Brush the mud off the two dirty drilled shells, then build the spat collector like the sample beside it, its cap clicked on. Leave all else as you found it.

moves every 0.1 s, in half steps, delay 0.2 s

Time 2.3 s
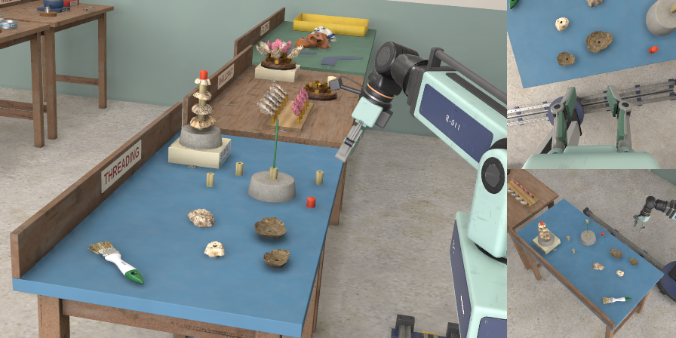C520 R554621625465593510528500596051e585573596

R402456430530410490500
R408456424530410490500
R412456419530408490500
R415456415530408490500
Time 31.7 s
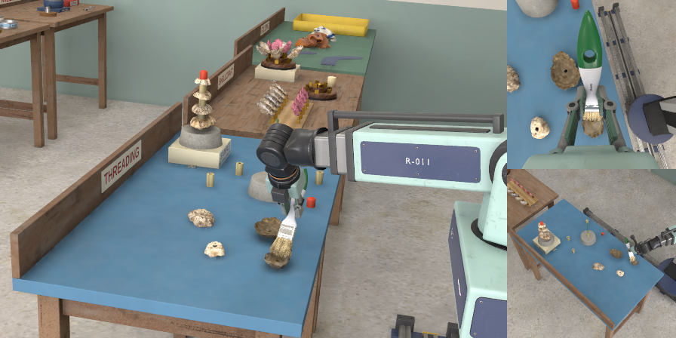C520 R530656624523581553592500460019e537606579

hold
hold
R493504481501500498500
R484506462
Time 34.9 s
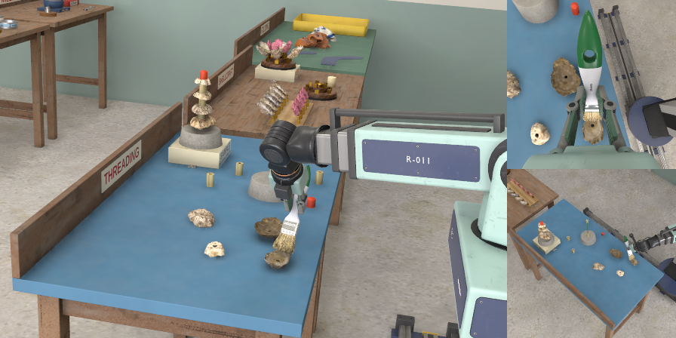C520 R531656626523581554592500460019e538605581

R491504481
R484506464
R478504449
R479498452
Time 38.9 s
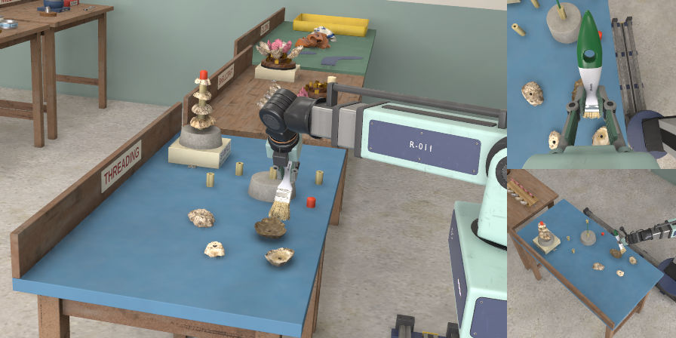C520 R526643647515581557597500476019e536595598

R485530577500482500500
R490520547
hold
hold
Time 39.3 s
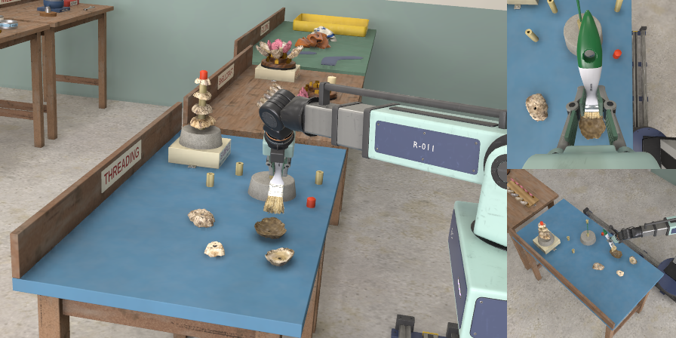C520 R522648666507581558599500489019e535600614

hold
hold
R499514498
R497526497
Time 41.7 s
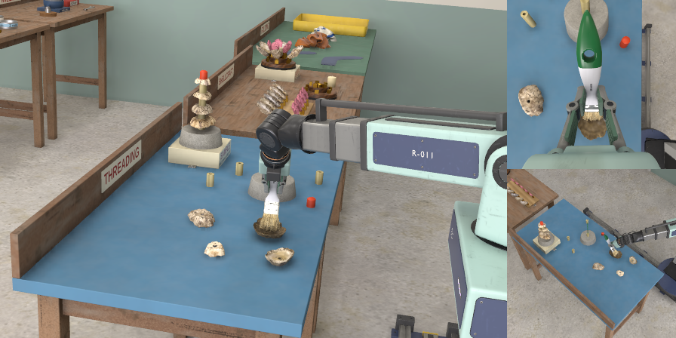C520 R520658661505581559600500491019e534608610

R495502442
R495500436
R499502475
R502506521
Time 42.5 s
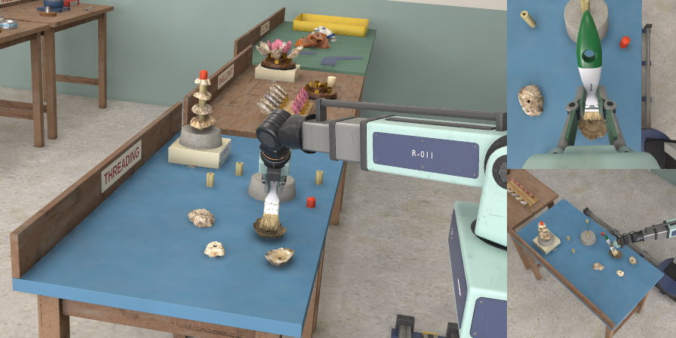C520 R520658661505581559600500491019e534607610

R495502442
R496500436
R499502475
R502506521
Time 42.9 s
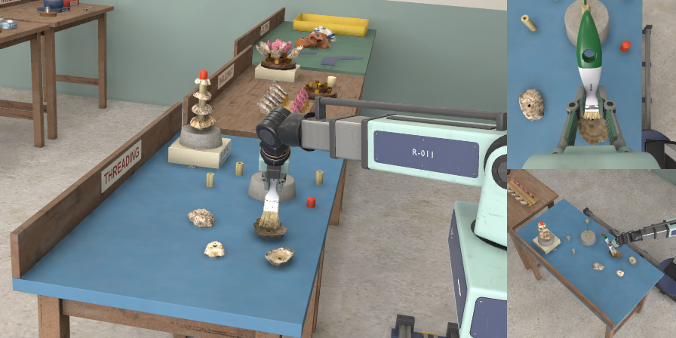C520 R520657661505581559600500491019e534607609

R503502557
R505494564
R503494526
R498500479
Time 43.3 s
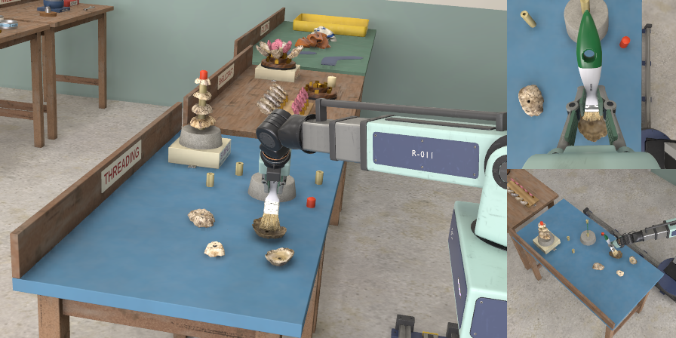C520 R520657663505581559600500491019e534607612

R495502442
R494500438
R499502475
R502506521
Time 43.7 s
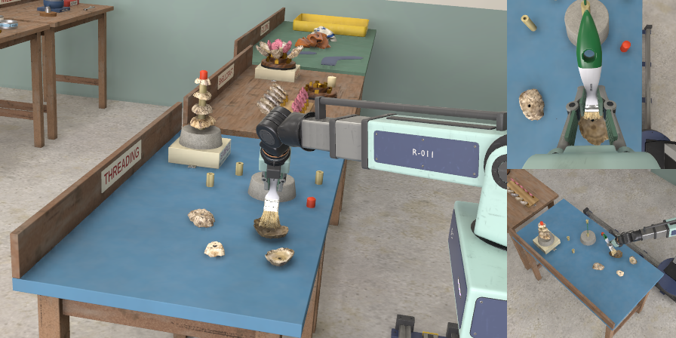C520 R520657661505581559600500491019e534607609

R505502558
R504494568
R504490549
hold
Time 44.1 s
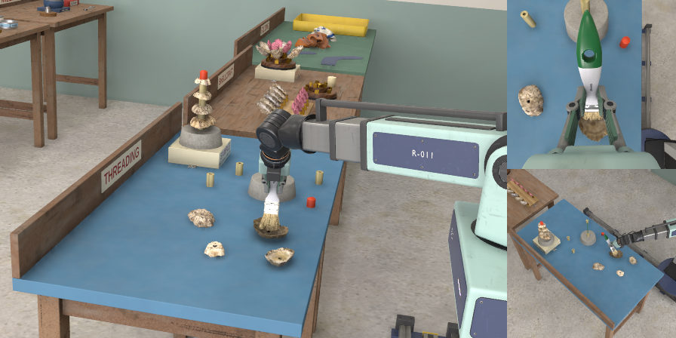C520 R520657663505581559600500491019e534607613

hold
hold
hold
hold
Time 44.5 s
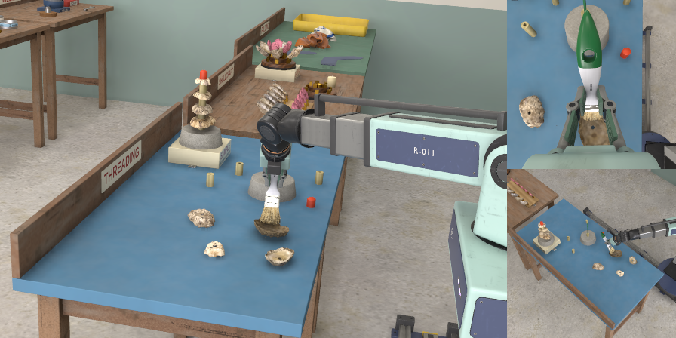C520 R521656667505581559600500491019e534607615

R499504477
R496506453
R493504433
R495500436
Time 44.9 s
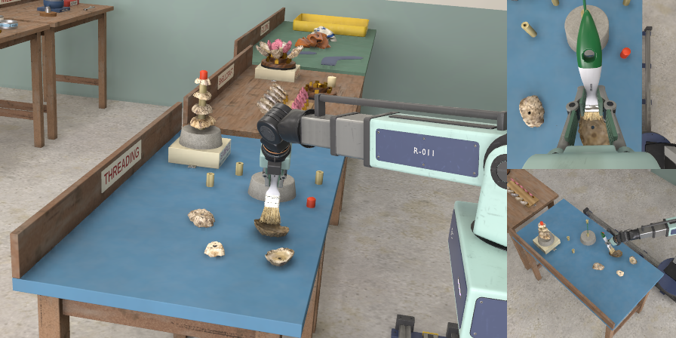C520 R521657666505581559600500491019e534607612

R499502475
R502506521
R505502558
R505496564
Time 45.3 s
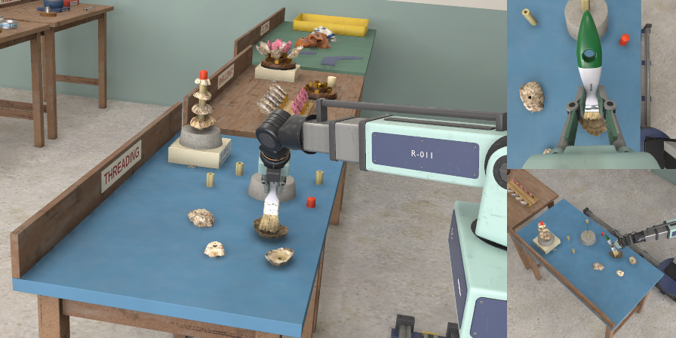C520 R520657657505580559600500491019e534607605

R501494525
R498500479
R495502442
R496500436
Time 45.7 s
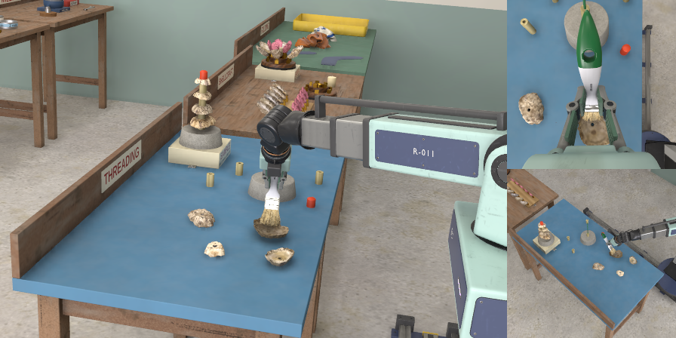C520 R520657665505581559600500491019e534607612

R499502475
R502506521
R503502557
R505494564
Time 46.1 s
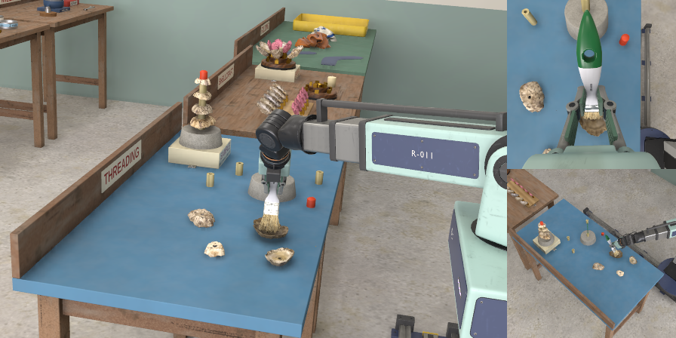C520 R520657657505580559600500491019e534607607

R501494525
R498500479
R495502442
R496500438
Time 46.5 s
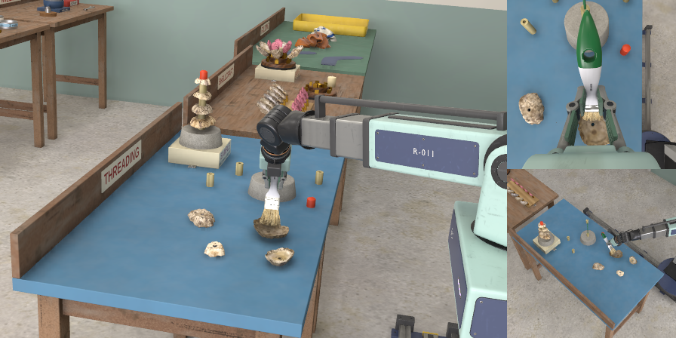C520 R520657665505581558600500491019e534607612

R499502475
R502506521
R503502557
R505494564
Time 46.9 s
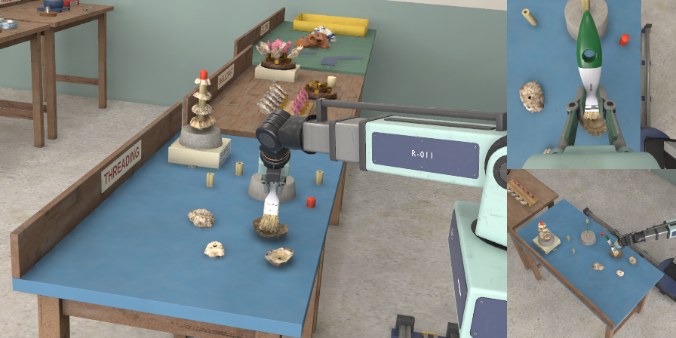C520 R520657657505580559600500491019e534607606

R503494526
R499500477
R495502442
R495500436
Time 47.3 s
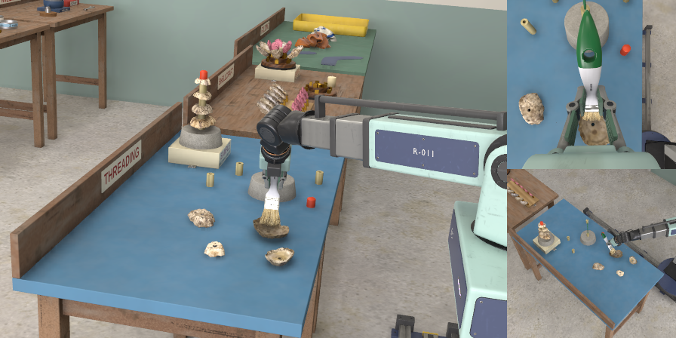C520 R521657666505581558600500491019e534607614

R499502477
R502506521
R505502558
R505494564
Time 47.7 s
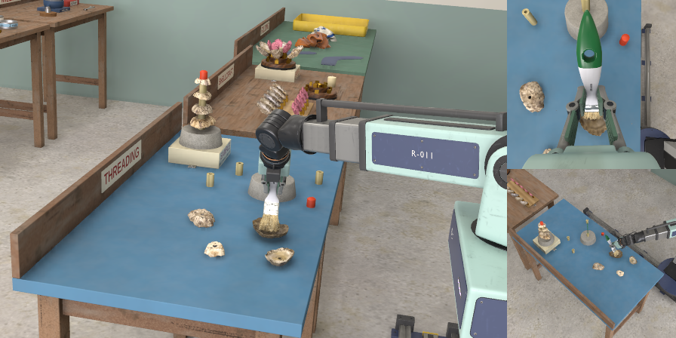C520 R520657657505580559600500491019e534607605

R501494525
R498500479
R495502442
R496500436
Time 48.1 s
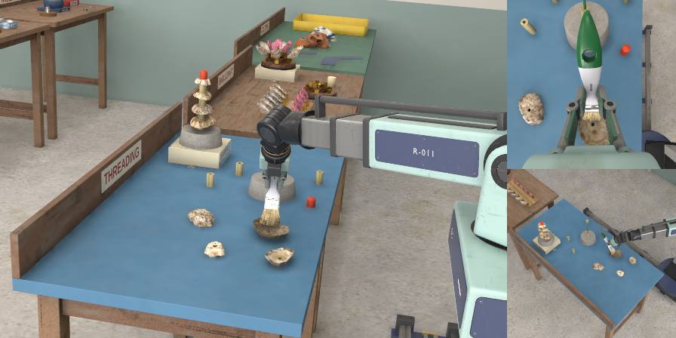C520 R521657666505581558600500491019e534607614

R499502475
R502506521
R503502557
R504496564
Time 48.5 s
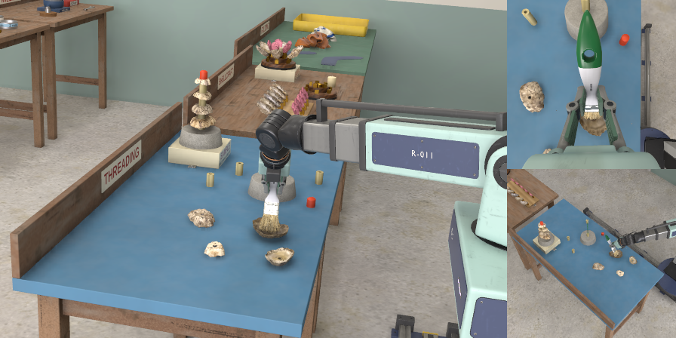C520 R520657657505580559600500491019e534607605

R501494525
R498500479
R497502443
R496500436
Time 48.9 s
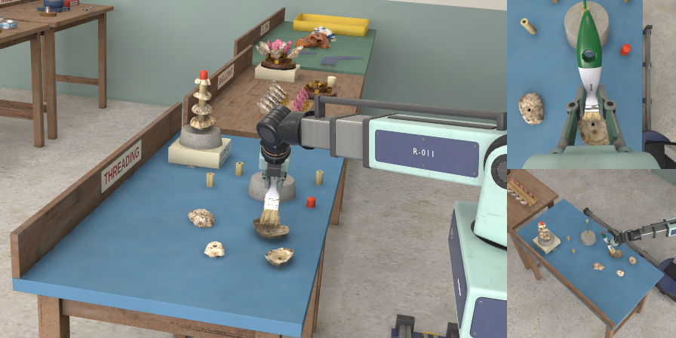C520 R520657666505581558600500491019e534607614

R499502475
R502506521
R503502557
R504494568
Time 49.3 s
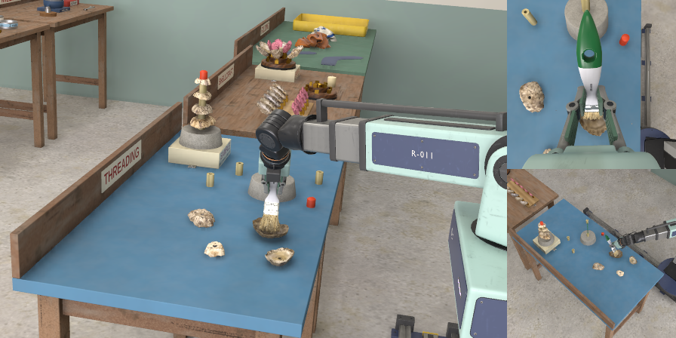C520 R520657657505580559600500491019e534607607

R504490549
hold
hold
hold
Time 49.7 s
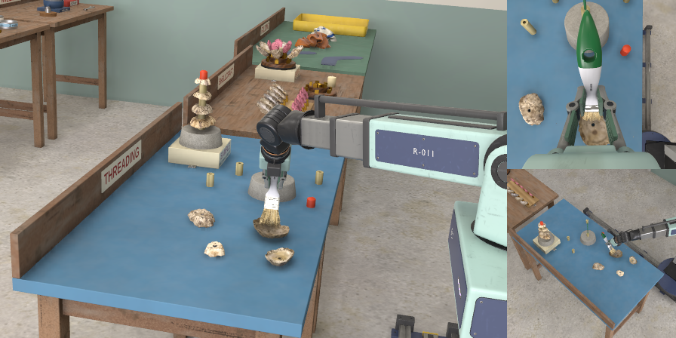C520 R521657667505581558600500491019e534607615

hold
hold
R497504476
R496506453
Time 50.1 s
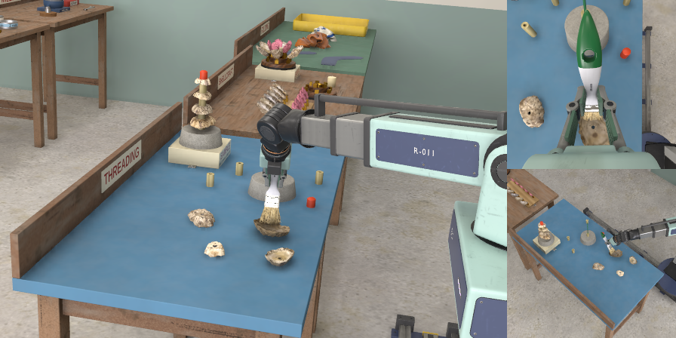C520 R521656667505581559600500491019e534607615

R493504433
R495500436
R499502477
R502506521
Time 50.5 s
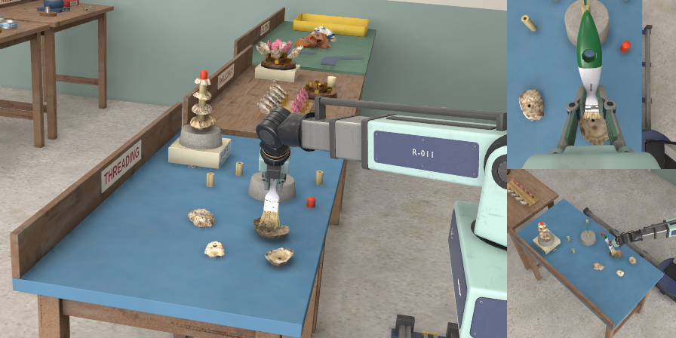C520 R520657661505581559600500491019e534607609

R505502558
R505496564
R501494525
R498500479
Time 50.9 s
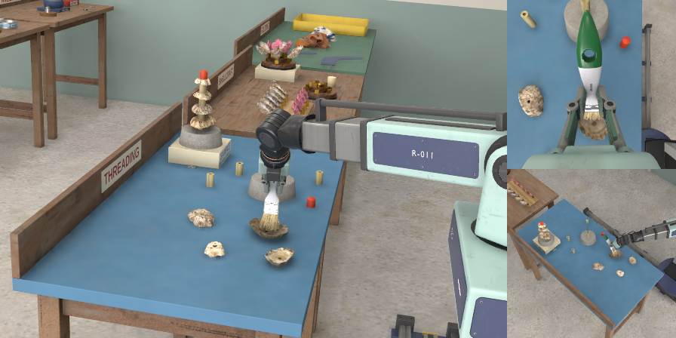C520 R520658661505581559600500491019e534608610

R495502442
R496500436
R499502475
R502504520
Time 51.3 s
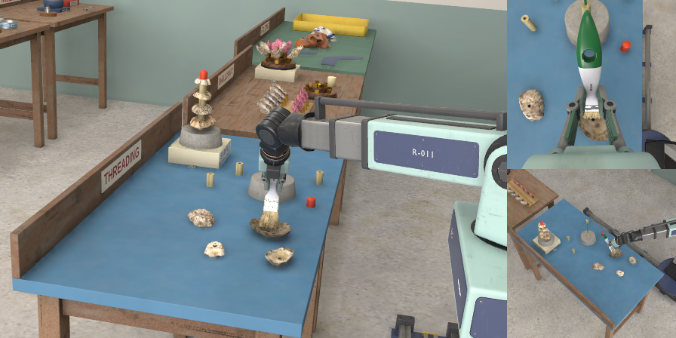C520 R520657661505581559600500491019e534607610

R503502557
R504494564
R501496525
R498500479
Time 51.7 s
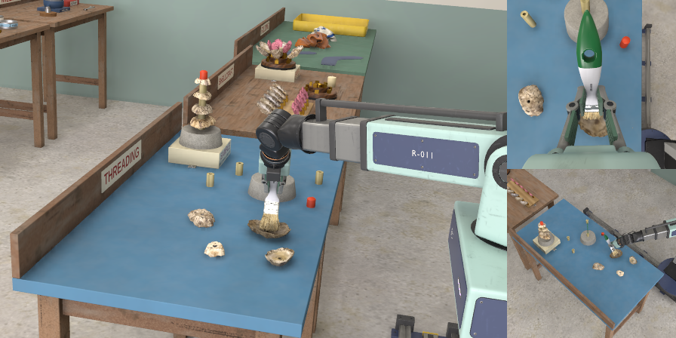C520 R520658661505581559600500491019e534608610

R497502443
R496500438
R499502475
R502504521
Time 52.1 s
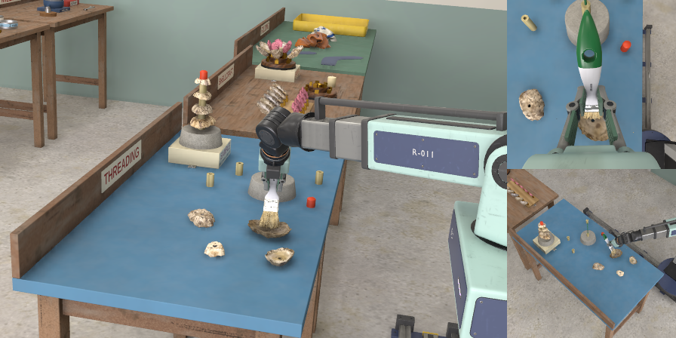C520 R520657661505581559600500491019e534607609

R503502557
R505494564
R501496525
R499500477
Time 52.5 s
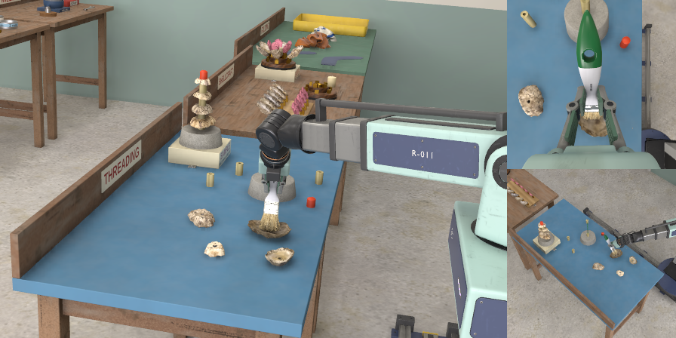C520 R520657663505581559600500491019e534607613

R495502442
R496500436
R499502475
R502506521500500500500
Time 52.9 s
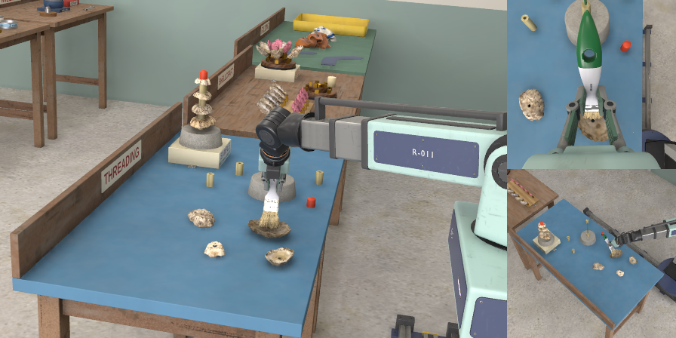C520 R520657661505581559600500491019e534607609

R505502558
R505494564
R501494525
R496500478
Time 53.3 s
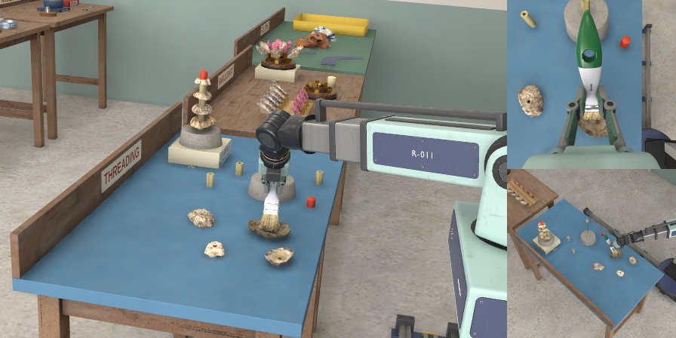C520 R520658661505581559600500491019e534608610

R495502442
R496500436
R499502475
R502506521
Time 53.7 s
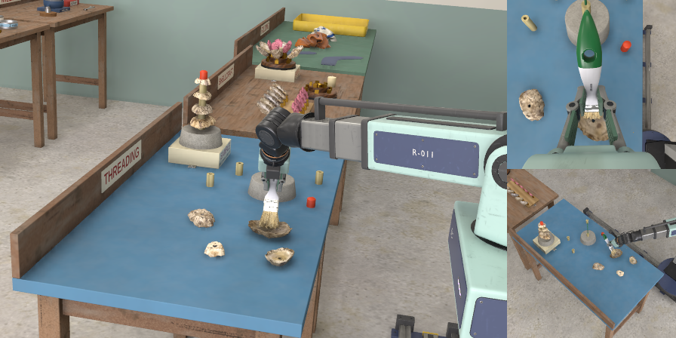C520 R520657661505580559600500491019e534607609

R505502558
R505494564
R501494525
R496500478
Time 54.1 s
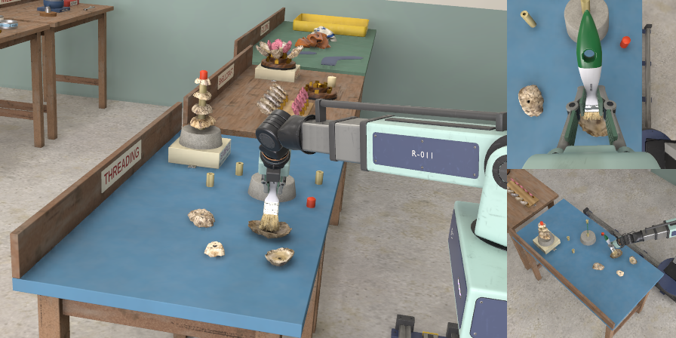C520 R520658661505581559600500491019e534608610

R495502442
R496500436
R499502475
R502504521
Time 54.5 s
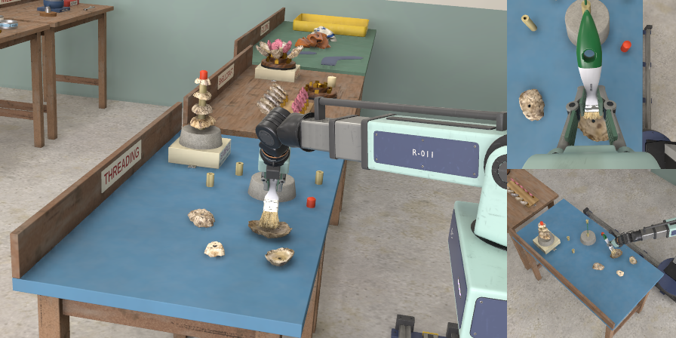C520 R520657661505580559600500491019e534607609

R505502558
R506494569
R504492549
hold
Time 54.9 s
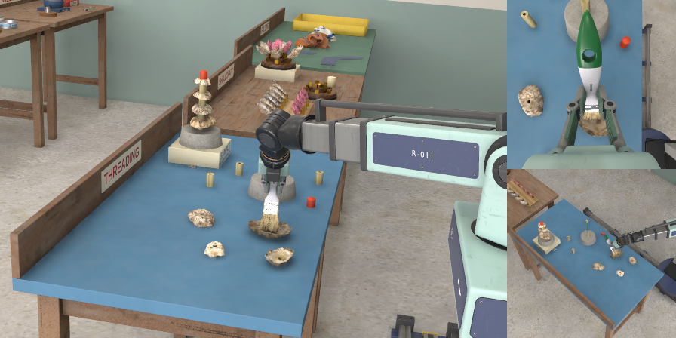C520 R520658663505581559600500491019e534607613

R500498506
hold
hold
hold
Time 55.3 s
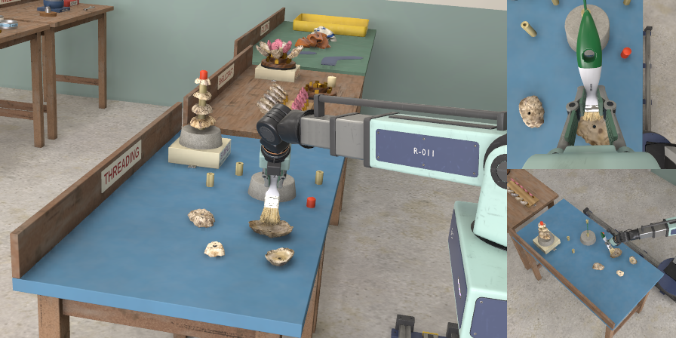C520 R521657667505581559600500491019e534607615

R503502476
R504504451
R502502432
R499500435
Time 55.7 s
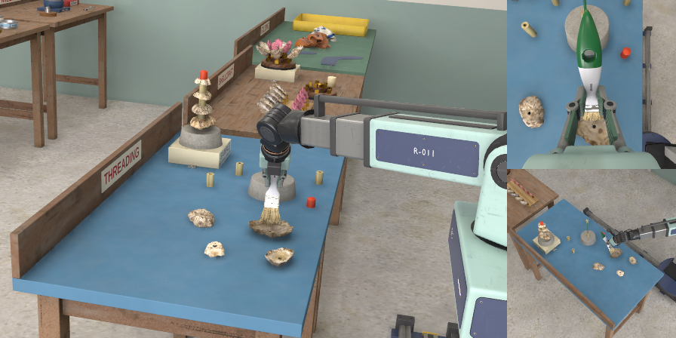C520 R521657666505581559600500491019e535607612

R499502477
R502504521
R505500558
R505494564
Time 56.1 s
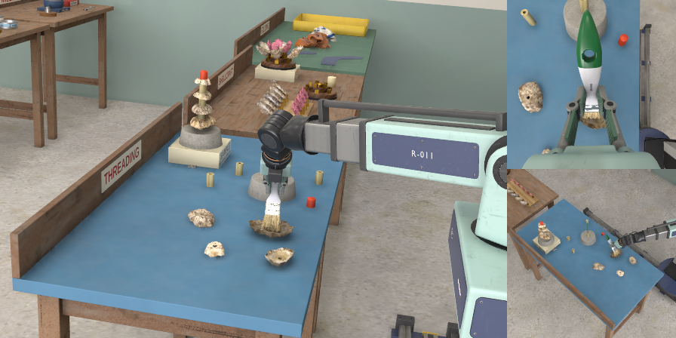C520 R521657657505580559600500491019e535607605

R503494526
R497502476
R495502440
R495500436
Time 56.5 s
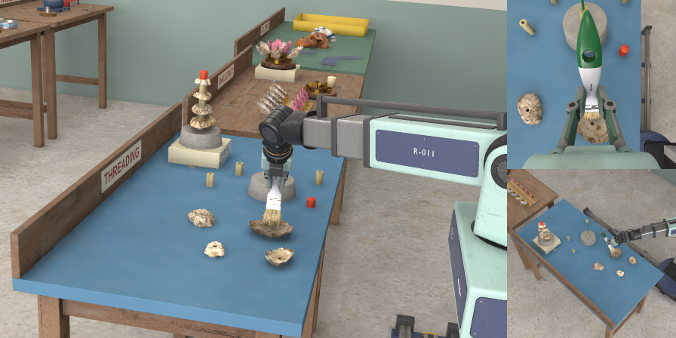C520 R522657666505581559600500491019e535607614

R499502477
R502506521
R505502558
R505494564
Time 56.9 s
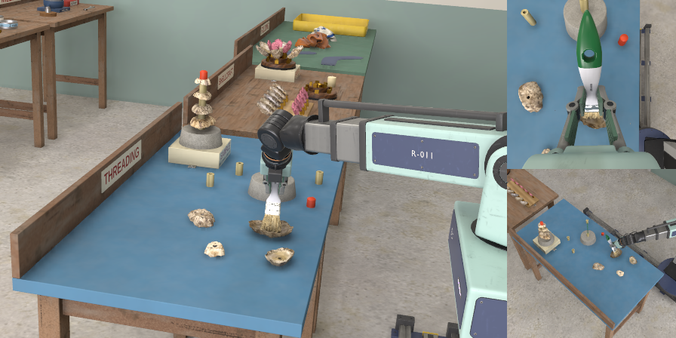C520 R521657657505580559600500491019e535607605

R503494526
R498500479
R495502442
R495500436
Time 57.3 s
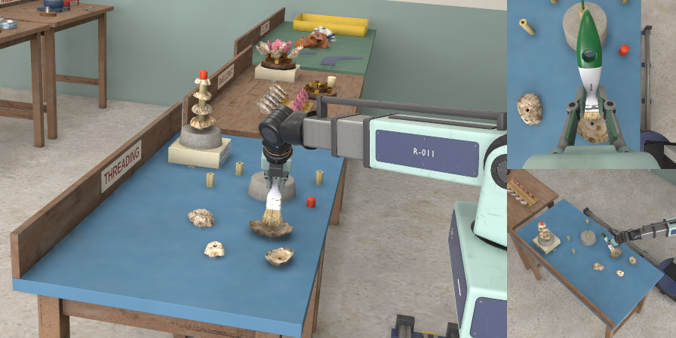C520 R522657666505581559600500491019e535607614

R499502475
R502504521
R505502558
R504494564
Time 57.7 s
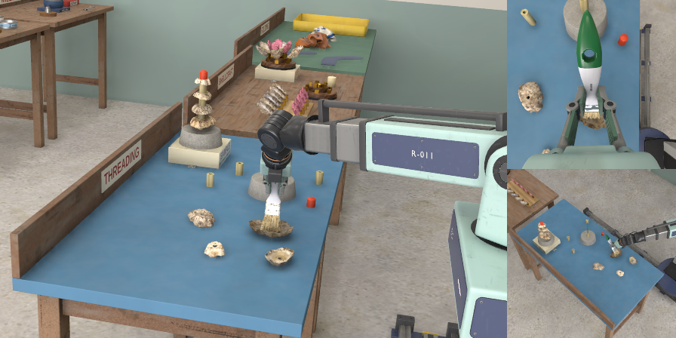C520 R521657657505580559600500491019e535607607

R503494526
R499500477
R495502440
R495500436
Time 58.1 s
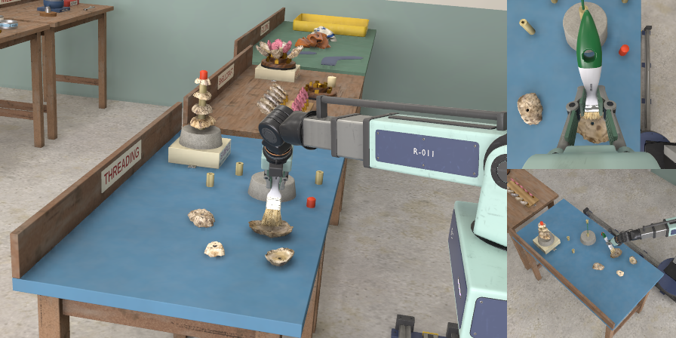C520 R522657666505581559600500491019e535607614

R499502477
R502506521
R505502558
R504494564
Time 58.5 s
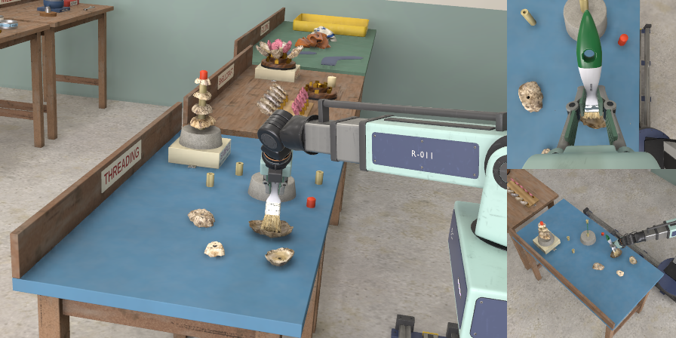C520 R521657657505580559600500491019e535607605

R503494526
R498500479
R495502440
R495500436
